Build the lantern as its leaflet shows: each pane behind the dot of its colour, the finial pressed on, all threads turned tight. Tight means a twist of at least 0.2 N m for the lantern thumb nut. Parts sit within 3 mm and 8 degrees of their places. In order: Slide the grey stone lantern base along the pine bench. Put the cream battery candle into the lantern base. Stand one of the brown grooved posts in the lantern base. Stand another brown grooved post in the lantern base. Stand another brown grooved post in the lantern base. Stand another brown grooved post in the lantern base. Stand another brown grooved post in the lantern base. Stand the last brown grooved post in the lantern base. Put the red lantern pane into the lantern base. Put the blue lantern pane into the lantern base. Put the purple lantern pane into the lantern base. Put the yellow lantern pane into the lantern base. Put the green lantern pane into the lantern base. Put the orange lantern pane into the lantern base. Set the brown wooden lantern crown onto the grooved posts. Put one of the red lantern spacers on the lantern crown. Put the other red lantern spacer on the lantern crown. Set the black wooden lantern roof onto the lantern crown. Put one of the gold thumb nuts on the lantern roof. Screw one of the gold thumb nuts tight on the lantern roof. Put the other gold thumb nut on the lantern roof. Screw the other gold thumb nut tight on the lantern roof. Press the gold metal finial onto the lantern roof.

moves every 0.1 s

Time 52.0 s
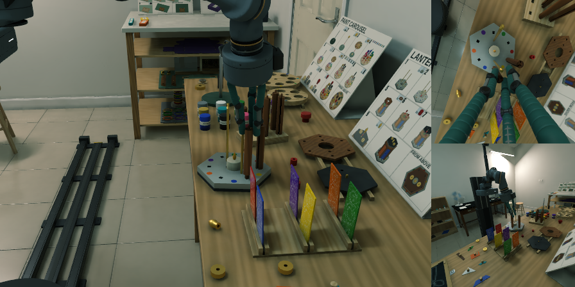C526 R520598475509596526528472592022e457517470

R500505500
R500505500
R500505500
R500504500
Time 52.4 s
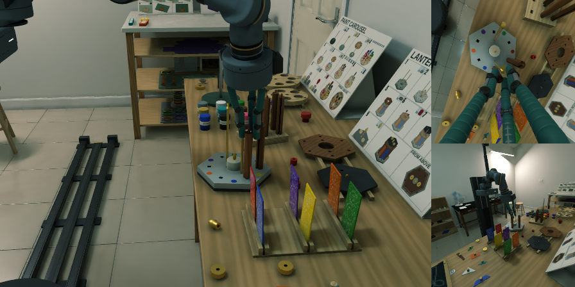C526 R520600475509596526528472592022e457518470

R500504500
R500504500
hold
R500500500
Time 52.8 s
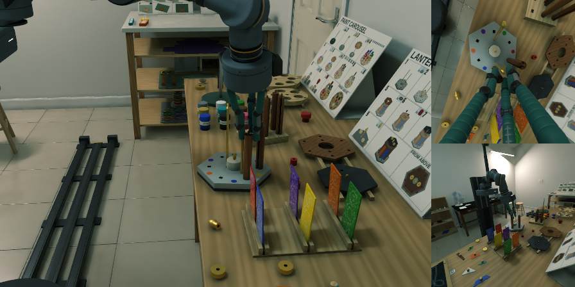C526 R520601475509596526528472592022e457519470

hold
hold
R500500500
hold
hold
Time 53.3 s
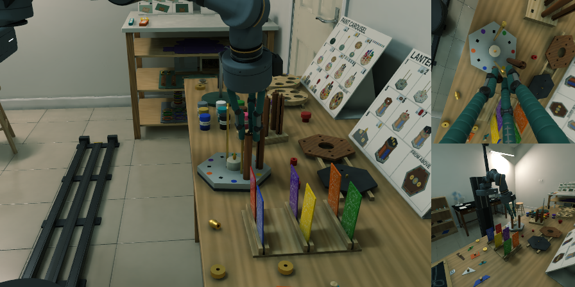C526 R520601475509596526528472592022e457519470

R500500500500500500510
R500500500500500500509
hold
hold
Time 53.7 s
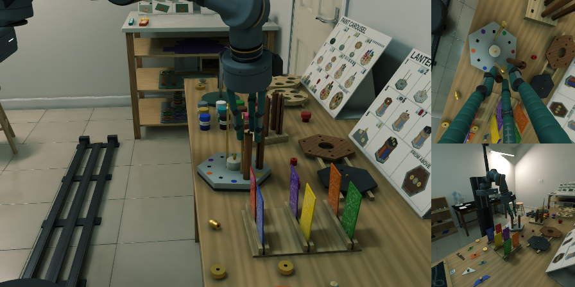C526 R520601475509596526528472592031e457519470

hold
R500494499
R500485499
R499474497499499499500
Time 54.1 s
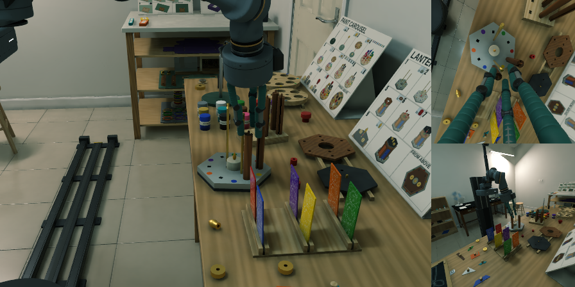C526 R520597475509596526528472592031e457517470

R498466495497497498500
R500462503493490495500
R504464518489481491500
R507473535486475488500
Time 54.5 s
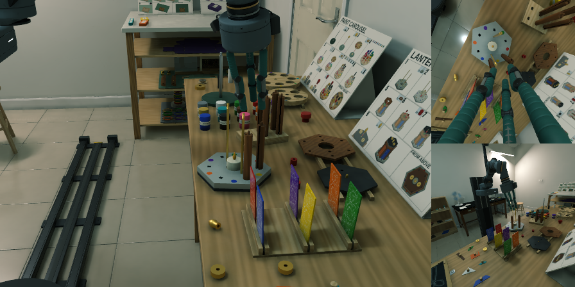C526 R521581479516597517506482598031e454499476

R509484546483472486500
R510493550482471487500
R510498551482472488500
R511501550481474489500
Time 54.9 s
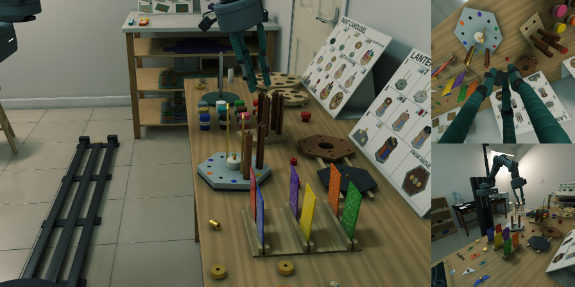C526 R525578498529596503468507594031e449486498

R511503550480476490500
R511505551480477491500
R512506551479478491500
R512508551479479492500
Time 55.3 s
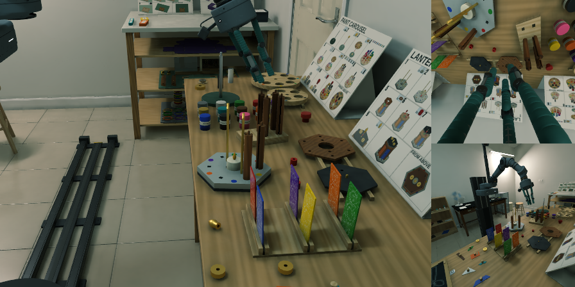C526 R530581523546588487438543566031e446487520

R512509550479481493500
R512512545480484494500
R512514541481487494500
R511515534485490495500
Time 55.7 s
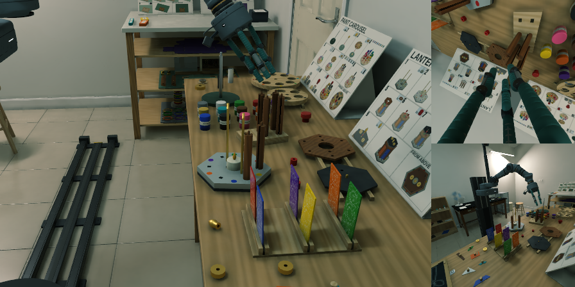C526 R534586542558578475431563535031e444498539

R509516527490493496500
R508517517495496497500
R506517512499497498500
R505515506
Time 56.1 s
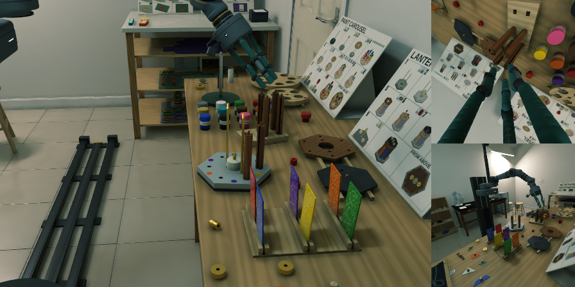C526 R537594550562574474431567527031e444510546

R504512502501499499500
R502508500
R501503499501500500500
hold
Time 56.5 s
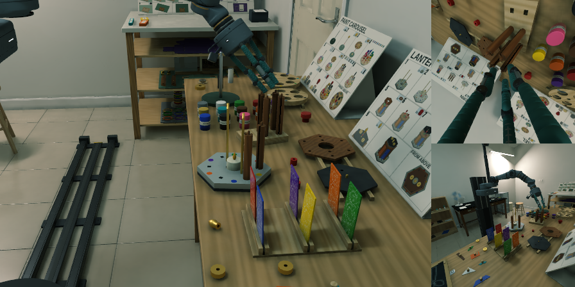C526 R538596550562574475431567527031e445513546

hold
R501506500
R502511499
R504515498
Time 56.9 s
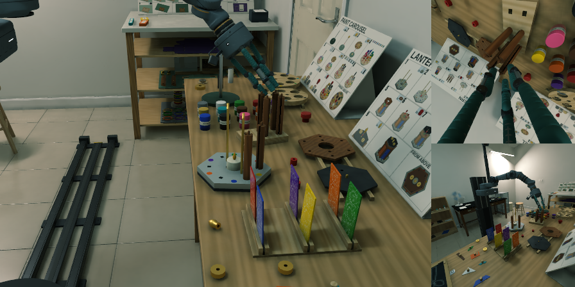C526 R539599550562574475431567527031e446515546

R504515498
R503512499
R502507500
R501504500
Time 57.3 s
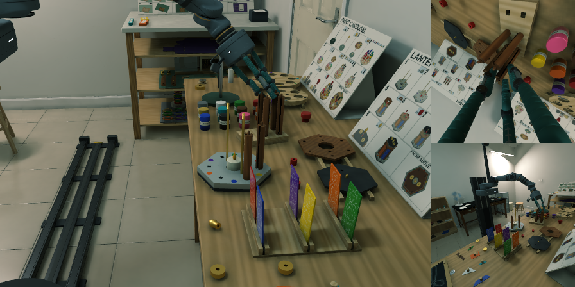C526 R540604549562574475431567527031e447521545

hold
hold
hold
R500499499500500500487
hold
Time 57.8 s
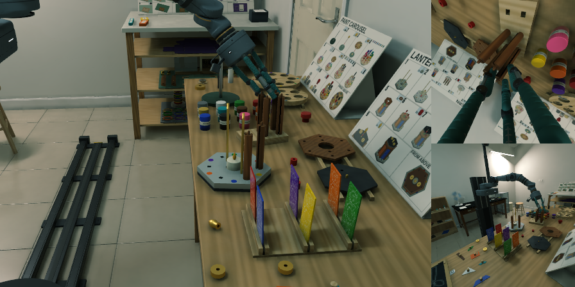C526 R540604549562574475431567527031e447521545

R500499500
hold
hold
R500498500
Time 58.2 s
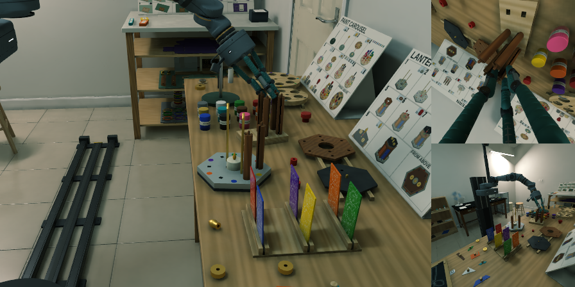C526 R540604549562574475431567527023e447521545

R500491500
R498483500501501500505
R492473504504503500500
R484466509506505500500
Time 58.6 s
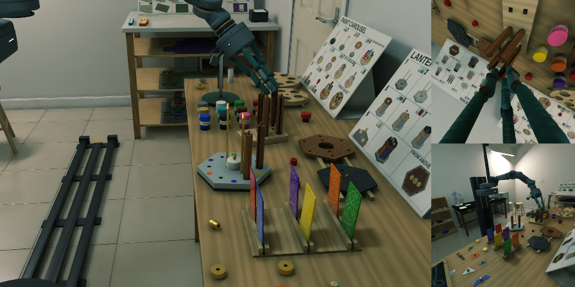C526 R539597550562575476432567530023e446513546

R474463507508508502500
R467464500508511503500
R463470488507513503500e477456498
R461479477505513503500e477463495
